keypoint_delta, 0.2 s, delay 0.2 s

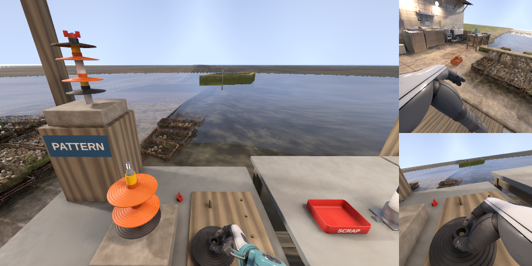R 55 551 374, -68 67 31, 41 0 91, 17, tips 15 23 124, 15 67 126, 7 44 69. L -485 188 67, -54 70 46, 65 0 76, 96, tips 15 12 123, 21 -106 124, 4 -106 125. Base. Head -16 23. Camera 605, 0 39 92, 100 0 0

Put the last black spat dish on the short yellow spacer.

R490409507505501504491501478t501507499i501493499m500500498 L500500500 B500500500 E501500
